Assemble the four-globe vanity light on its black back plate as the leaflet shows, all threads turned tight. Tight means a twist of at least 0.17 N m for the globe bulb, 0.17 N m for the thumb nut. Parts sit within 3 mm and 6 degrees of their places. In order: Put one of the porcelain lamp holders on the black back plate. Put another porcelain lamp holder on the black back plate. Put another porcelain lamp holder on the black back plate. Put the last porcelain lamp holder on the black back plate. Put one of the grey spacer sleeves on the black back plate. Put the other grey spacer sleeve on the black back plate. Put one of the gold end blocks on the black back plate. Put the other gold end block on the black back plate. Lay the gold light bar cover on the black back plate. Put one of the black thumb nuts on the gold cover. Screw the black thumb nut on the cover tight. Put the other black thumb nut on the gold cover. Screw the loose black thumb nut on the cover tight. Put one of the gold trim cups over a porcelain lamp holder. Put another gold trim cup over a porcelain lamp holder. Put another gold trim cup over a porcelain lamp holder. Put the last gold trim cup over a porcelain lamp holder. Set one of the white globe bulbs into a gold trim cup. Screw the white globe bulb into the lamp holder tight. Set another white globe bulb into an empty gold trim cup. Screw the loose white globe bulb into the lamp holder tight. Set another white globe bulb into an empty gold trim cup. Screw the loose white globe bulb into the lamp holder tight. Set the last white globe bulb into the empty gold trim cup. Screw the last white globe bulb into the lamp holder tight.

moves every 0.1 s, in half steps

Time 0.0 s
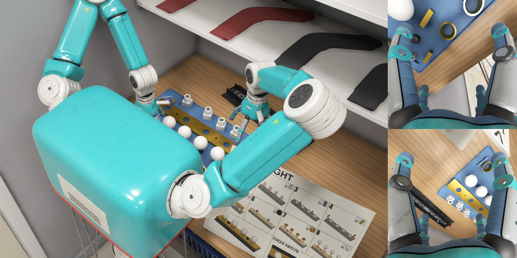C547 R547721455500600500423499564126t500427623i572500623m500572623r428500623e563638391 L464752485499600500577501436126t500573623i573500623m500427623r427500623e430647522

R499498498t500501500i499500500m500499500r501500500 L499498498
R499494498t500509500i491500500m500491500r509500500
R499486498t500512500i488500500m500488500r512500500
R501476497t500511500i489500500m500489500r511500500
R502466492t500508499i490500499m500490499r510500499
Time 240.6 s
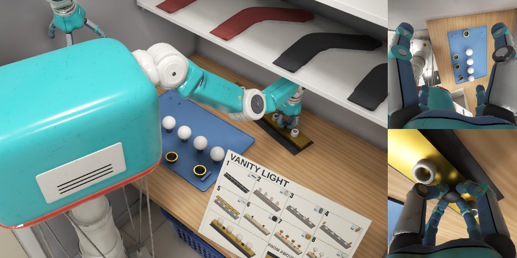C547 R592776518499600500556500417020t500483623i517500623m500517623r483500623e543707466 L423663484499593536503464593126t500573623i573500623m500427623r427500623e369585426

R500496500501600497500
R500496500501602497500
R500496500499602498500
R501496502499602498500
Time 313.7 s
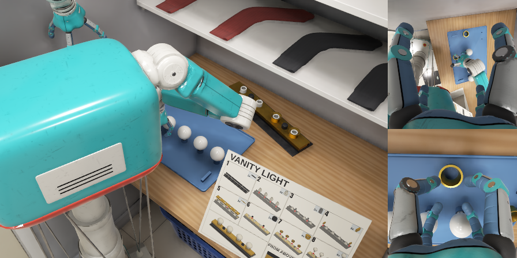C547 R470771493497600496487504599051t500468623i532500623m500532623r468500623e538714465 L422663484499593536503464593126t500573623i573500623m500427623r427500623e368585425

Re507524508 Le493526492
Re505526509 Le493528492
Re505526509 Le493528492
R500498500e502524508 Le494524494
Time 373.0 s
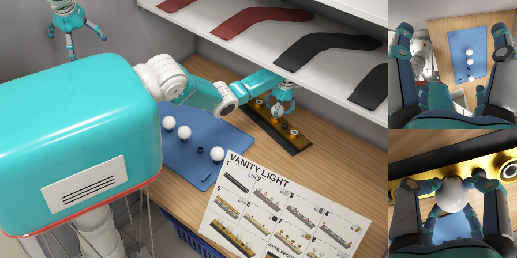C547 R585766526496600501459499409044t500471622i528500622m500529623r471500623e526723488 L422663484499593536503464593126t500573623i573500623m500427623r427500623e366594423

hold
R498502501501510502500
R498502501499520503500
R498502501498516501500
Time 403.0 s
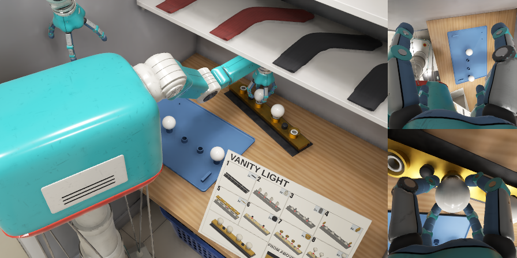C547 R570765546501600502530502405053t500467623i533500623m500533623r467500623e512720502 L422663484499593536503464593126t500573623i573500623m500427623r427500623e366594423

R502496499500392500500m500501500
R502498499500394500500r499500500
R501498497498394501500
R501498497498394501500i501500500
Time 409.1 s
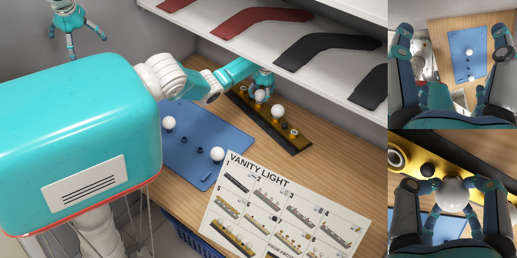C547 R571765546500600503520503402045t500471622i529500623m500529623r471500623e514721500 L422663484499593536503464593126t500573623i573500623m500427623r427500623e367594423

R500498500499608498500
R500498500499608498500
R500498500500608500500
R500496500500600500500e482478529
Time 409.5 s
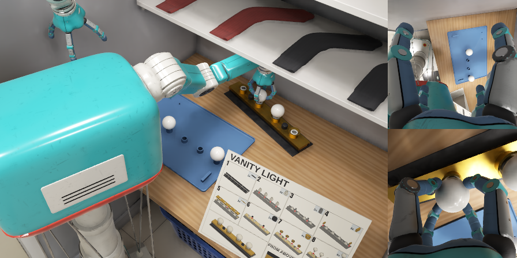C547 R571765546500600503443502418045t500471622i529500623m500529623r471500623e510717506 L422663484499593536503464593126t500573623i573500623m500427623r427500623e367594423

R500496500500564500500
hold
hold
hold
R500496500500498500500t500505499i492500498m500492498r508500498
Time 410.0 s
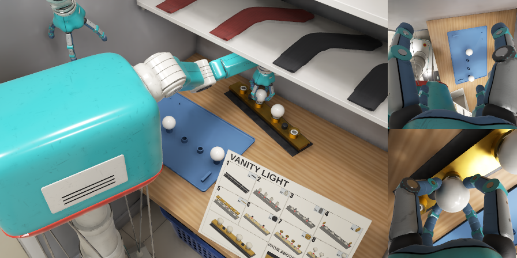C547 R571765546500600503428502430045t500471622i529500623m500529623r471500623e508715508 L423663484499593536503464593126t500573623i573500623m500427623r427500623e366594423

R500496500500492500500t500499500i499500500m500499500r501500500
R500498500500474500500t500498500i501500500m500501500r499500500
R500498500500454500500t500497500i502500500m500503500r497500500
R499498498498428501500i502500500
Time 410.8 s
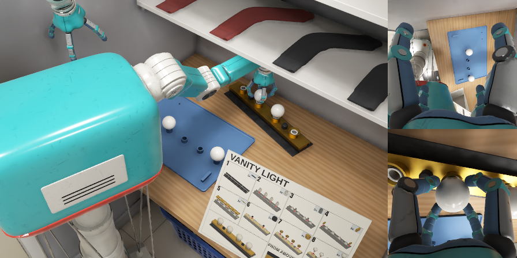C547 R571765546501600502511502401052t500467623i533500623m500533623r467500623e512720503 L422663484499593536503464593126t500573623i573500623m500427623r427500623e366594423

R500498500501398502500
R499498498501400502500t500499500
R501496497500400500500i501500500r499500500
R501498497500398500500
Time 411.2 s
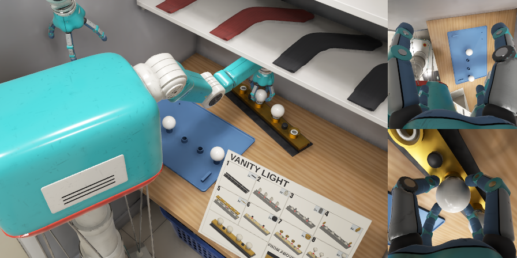C547 R570765547501600503577501436054t500467623i533500623m500534623r466500623e516722498 L422663484499593536503464593126t500573623i573500623m500427623r427500623e366594423

R502498499500398500500
R502498499500400500500
R502498499500398500500
R502498499500400500500
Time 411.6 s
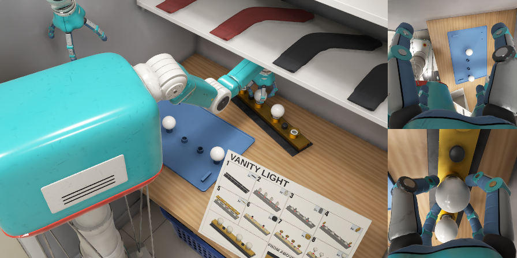C547 R570765547501600503600499508054t500466623i534500623m500534623r466500623e521723492 L422663484499593536503464593126t500573623i573500623m500427623r427500623e366594423

R501498497498400501500
R500496500498398501500
R500496500500406500500
R499498498500442500500
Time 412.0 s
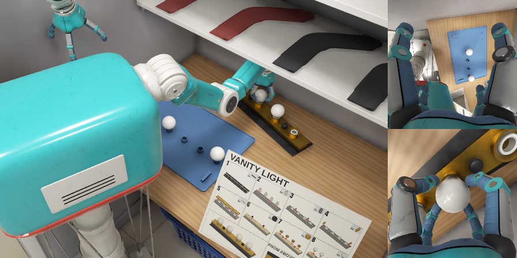C547 R570765547500600502568498574054t500466623i534500623m500534623r466500623e526723487 L422663484499593536503464593126t500573623i573500623m500427623r427500623e366594423

R502498499500480500500
hold
hold
Rt500503500i496500500m500496500r505500500
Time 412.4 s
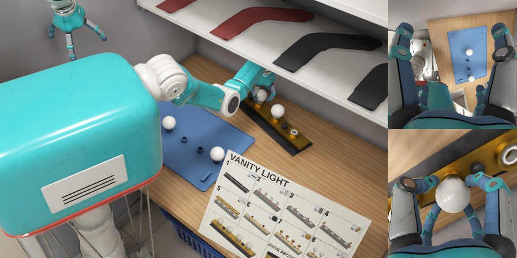C547 R570766547501600502561498579054t500466623i534500623m500534623r466500623e527723487 L422663484499593536503464593126t500573623i573500623m500427623r427500623e366594423

R500496500500504500500t500504501i495500500m500495500
R500496500500506500500i495500500r505500500
R500498500500508500500t500504500i498500500m500498500r505500500
R500498500500520500500t500503499i495500499m500495499r505500499
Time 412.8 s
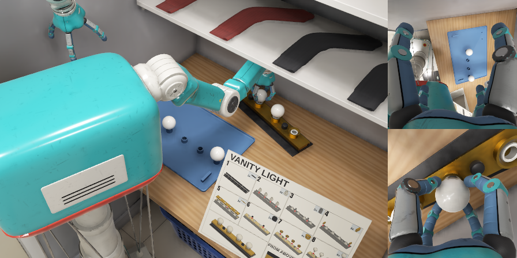C547 R570765547501600502565498576048t500470624i531500624m500531623r470500624e527722487 L422663484499593536503464593126t500573623i573500623m500427623r427500623e366594423

R499498498501538502500t500508497i487500496m500487496r513500496
R500500500503566501500t500513495i479500492m500480492r520500492
R500502500502590499500t500514495i479500492m500479492r521500492
R498502501500602500500r520500492
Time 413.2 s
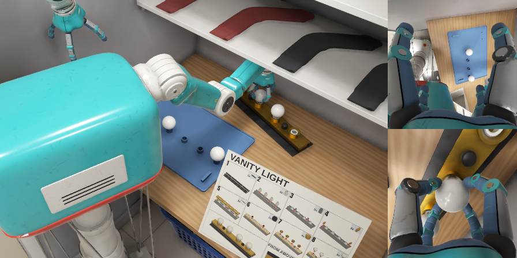C547 R570765547500600503595499531045t500471623i529500623m500529623r471500623e524723490 L422663484499593536503464593126t500573623i573500623m500427623r427500623e366594423

R500502500500604500500m500481493
R500502500500604500500
R500502500500602500500
R500502500500590500500
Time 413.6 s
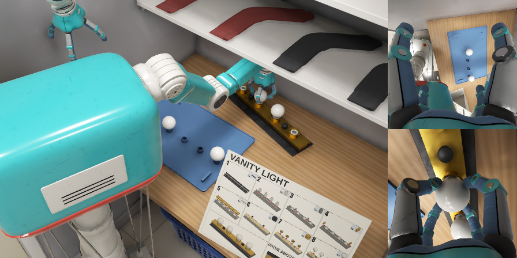C547 R571765547500600503590501456045t500471623i529500623m500529623r471500623e518722495 L422663484499593536503464593126t500573623i573500623m500427623r427500623e366594423

R500502500500576500500
R500502500500560500500
R499502498500542500500
R500502500500522500500
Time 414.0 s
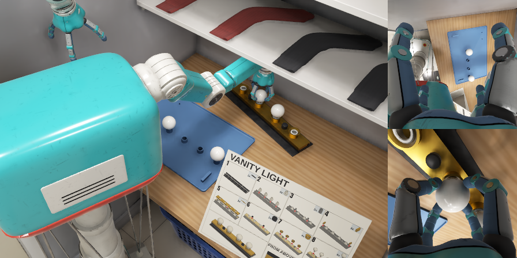C547 R571765547500600503565502424045t500471623i529500623m500529623r471500623e516721498 L422663484499593536503464593126t500573623i573500623m500427623r427500623e366594423

R500502500
hold
hold
R500502500500512500500
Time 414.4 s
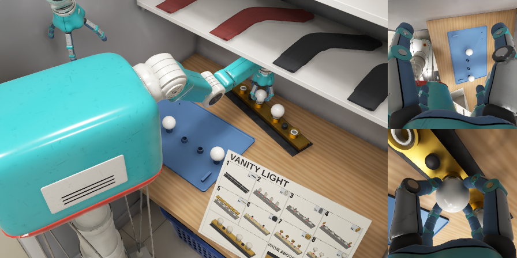C547 R571765547500600503563502423045t500471623i529500623m500529623r471500623e515721499 L422663484499593536503464593126t500573623i573500623m500427623r427500623e366594423

R500502500500526500500
R498502501500532500500
R498502501500530500500
R500502500500520500500
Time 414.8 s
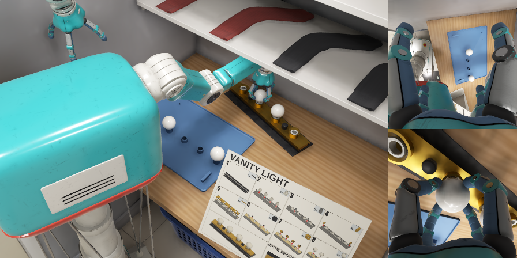C547 R571765547500600503544502410045t500471623i529500623m500529623r471500623e514721500 L422663484499593536503464593126t500573623i573500623m500427623r427500623e366594423

hold
hold
R500500500500512500500
R498500501500528500500
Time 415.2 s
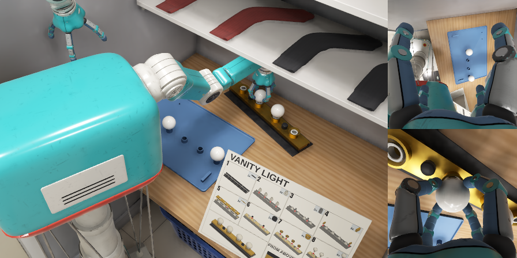C547 R571765547501600502536502407045t500471623i529500623m500529623r471500623e514721501 L422663484499593536503464593126t500573623i573500623m500427623r427500623e366594423

R498500501500534500500
R499500498500532500500
R499500498500520500500
hold
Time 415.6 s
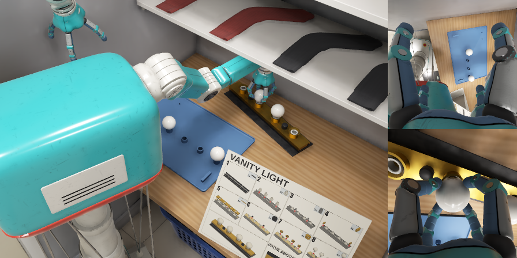C547 R571765546501600502518502402045t500471623i530500623m500529623r471500623e512720502 L422663484499593536503464593126t500573623i573500623m500427623r427500623e366594423

hold
R500500500501512502500
R500500500501526502500
R498500501500532500500
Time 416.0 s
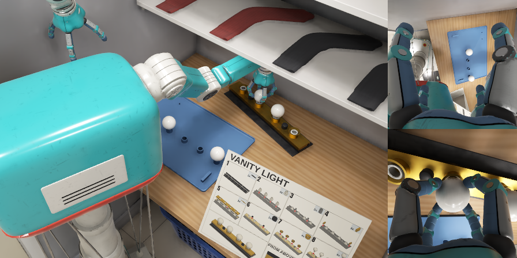C547 R571765547500600503505503400045t500471623i530500623m500529623r471500623e512719503 L422663484499593536503464593126t500573623i573500623m500427623r427500623e366594423

R498500501500532500500
R498500501500520500500
hold
hold
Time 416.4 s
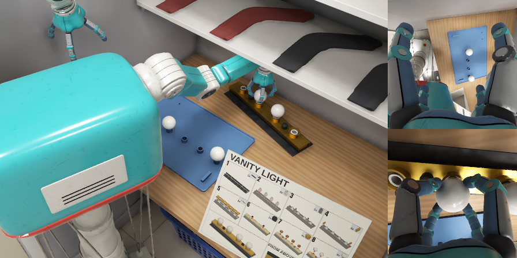C547 R571765547501600502492502400045t500471623i530500623m500529623r471500623e511719504 L422663484499593536503464593126t500573623i573500623m500427623r427500623e366594423

R499500498500512500500
R497500499500526500500
R498500501500532500500
R498500501501530502500
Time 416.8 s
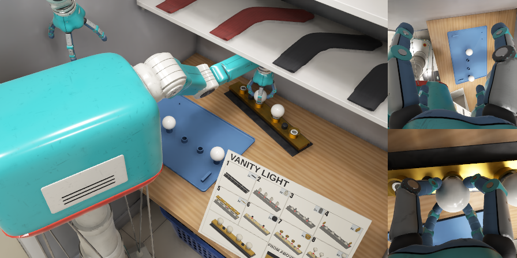C547 R571765547501600502474502404045t500471623i530500623m500529623r471500623e510718505 L422663484499593536503464593126t500573623i573500623m500427623r427500623e366594423

R498500501501520502500
hold
hold
R498500501500514500500
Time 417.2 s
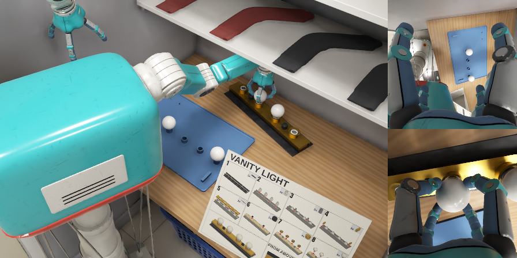C547 R571765547500600502466502406045t500471623i530500623m500529623r471500623e510718506 L422663484499593536503464593126t500573623i573500623m500427623r427500623e366594423

R498500501500528500500
R498500501500534500500
R497500499500532500500
R497500499501518502500
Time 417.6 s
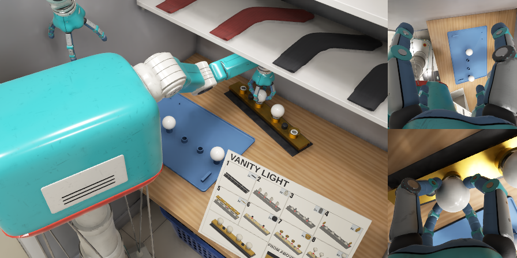C547 R571765546501600502445502416045t500471623i530500623m500529623r472500623e509717507 L422663484499593536503464593126t500573623i573500623m500427623r427500623e366594423

R498500501501506502500
hold
hold
R497500499500510500500
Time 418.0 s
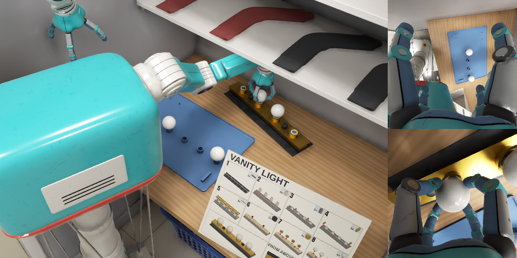C547 R571765547501600503443502418045t500471623i530500623m500529623r471500623e509716507 L422663484499593536503464593126t500573623i573500623m500427623r427500623e366594423

R497500499500522500500
R498502501500528500500
R498502501501526502500
R498500501501516502500
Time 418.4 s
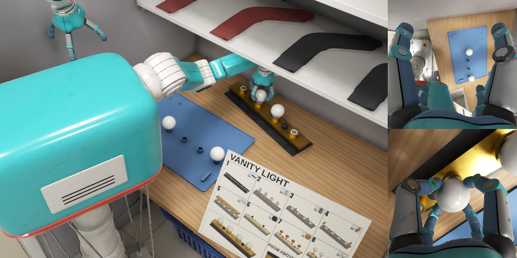C547 R571765546500600503429502430045t500471623i530500623m500529623r471500623e508715508 L422663484499593536503464593126t500573623i573500623m500427623r427500623e366594423

hold
hold
hold
R498500501500506500500e493492508
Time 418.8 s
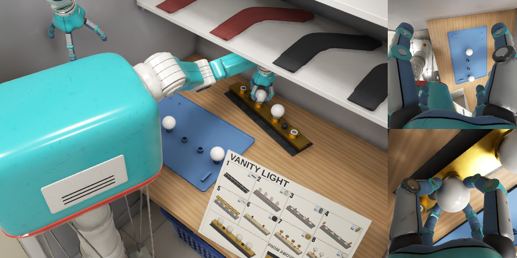C547 R571765546501600502427502431045t500471623i530500623m500529623r471500623e508715508 L422663484499593536503464593126t500573623i573500623m500427623r427500623e366594423

R497500502500514500500e488486516
hold
R498500501501504502500
hold
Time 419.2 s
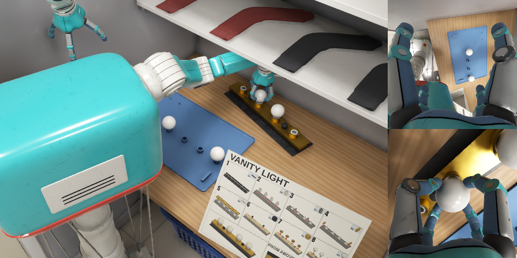C547 R571765546500600502423502437045t500471623i530500623m500529623r472500623e507713510 L422663484499593536503464593126t500573623i573500623m500427623r427500623e366594423

hold
R497500499500496500500t500510497i485500495m501486496r515500495
R499498498500490500500t500503499i495500499m500495499r505500499
R502498499500474500500t500499500i501500500m500501500r499500500
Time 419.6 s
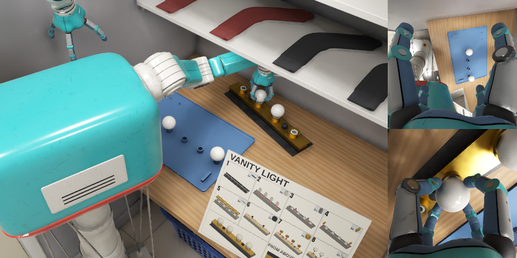C547 R571765546501600502426502433046t500470623i530500623m500530623r471500623e507714510 L422663484499593536503464593126t500573623i573500623m500427623r427500623e366594423

R502498499500454500500t500498500i502500500m500502500r498500500
R501498497500432500500t500497500i503500500m500503500r497500500
R501500497500416500500
R501500497500410500500t500498500
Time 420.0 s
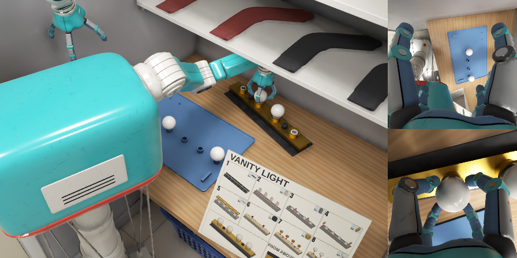C547 R571766546501600503471503404052t500467623i533500623m500533623r468500623e508716508 L422663484499593536503464593126t500573623i573500623m500427623r427500623e366594423

R502498499498408501500m500501500r498500500
R502496499498410501500m500501500
R502496499501408502500
R499498498501410502500m500501500r499500500
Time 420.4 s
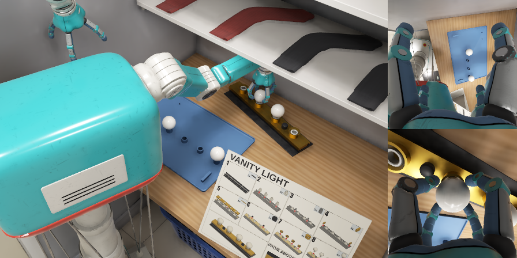C547 R571766546500600502539502408054t500466623i534500623m500533623r467500623e512719504 L422663484499593536503464593126t500573623i573500623m500427623r427500623e366594423

R499498498500416500500
R501498497500446500500t500499500
hold
hold
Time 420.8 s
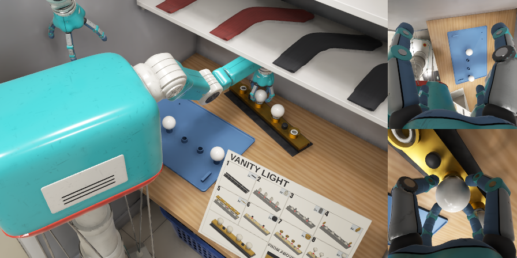C547 R571766546500600502566502425055t500466623i534500623m500534623r466500623e513721501 L422663484499593536503464593126t500573623i573500623m500427623r427500623e366594423

R500498500
Rt500504500i495500500m500496500r505500500
R501498502t500505500m500495500
R501496502500502500500i495500500m500495500r505500500
R501496502500506500500i500500499m500499500r501500500
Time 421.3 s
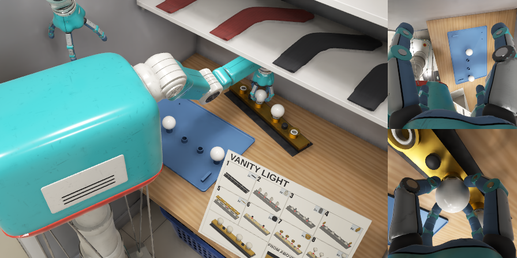C547 R571766547500600502565502424049t500469623i531500624m500532624r469500624e513720501 L422663484499593536503464593126t500573623i573500623m500427623r427500623e366594423

R502498499500510500500t500505498i491500497m500492497r509500497
R502498499500520500500t500510496i483500494m500484494r517500494
R500498500500532500500t500514495i478500492m500479492r522500491
R500498500502546499500r521500492
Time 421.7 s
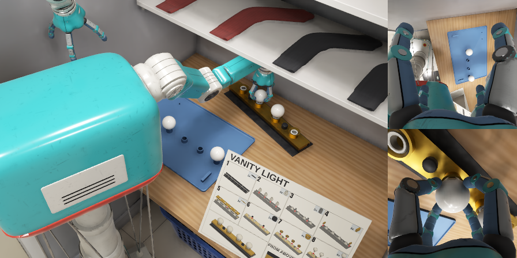C547 R571766547500600502549502413046t500471622i529500623m500530623r470500623e513720502 L422663484499593536503464593126t500573623i573500623m500427623r427500623e366594423

R500500500502554499500
R500500500500556500500
R500500500500552500500
R500500500500532500500
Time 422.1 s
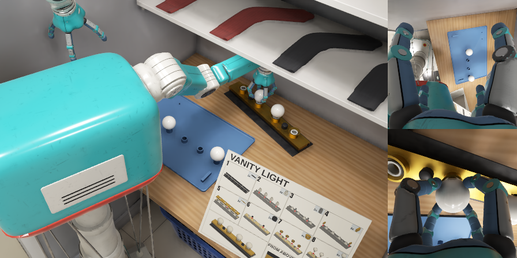C547 R571766547500600503512502401046t500471622i529500623m500530622r471500623e511718505 L422663484499593536503464593126t500573623i573500623m500427623r427500623e366594423

R500500500500510500500
hold
hold
R500500500500514500500
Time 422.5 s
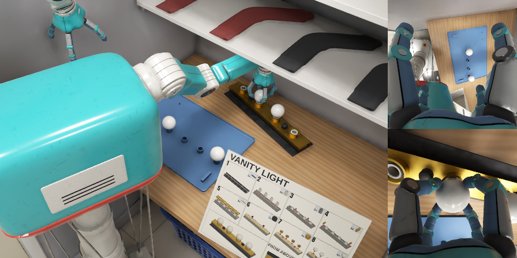C547 R571766547500600502509502400046t500471622i529500623m500530622r471500623e511718505 L422663484499593536503464593126t500573623i573500623m500427623r427500623e366594423

R500500500500528500500
R500500500500534500500
R500500500500532500500
R500500500500520500500
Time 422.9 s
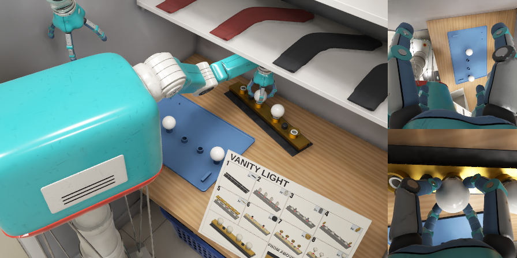C547 R571766547501600502486502401046t500471622i529500623m500530622r471500623e510717506 L422663484499593536503464593126t500573623i573500623m500427623r427500623e366594423

hold
hold
R500500500500514500500
R500500500500528500500
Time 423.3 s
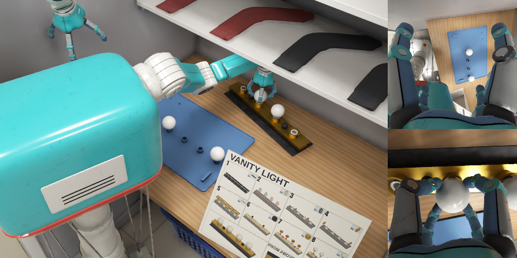C547 R571766546501600502477502403046t500471622i529500623m500530622r471500623e509717507 L422663484499593536503464593126t500573623i573500623m500427623r427500623e366594423

R498500501501532502500
R500500500501530502500
R500500500500520500500
hold
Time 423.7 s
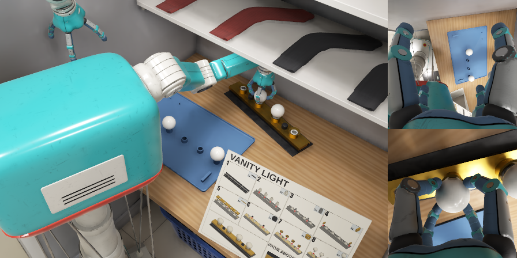C547 R571766546500600502460502408046t500471622i530500623m500530622r471500623e509715508 L422663484499593536503464593126t500573623i573500623m500427623r427500623e366594423

hold
R500500500500512500500
R500500500500526500500
R498500501500534500500
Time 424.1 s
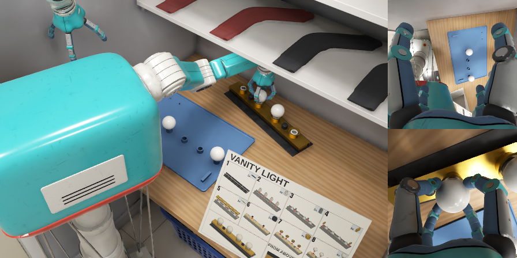C547 R571766546501600502449502414046t500471622i530500623m500530622r471500623e508715509 L422663484499593536503464593126t500573623i573500623m500427623r427500623e366594423

R498500501500532500500
R500500500501520502500
hold
hold
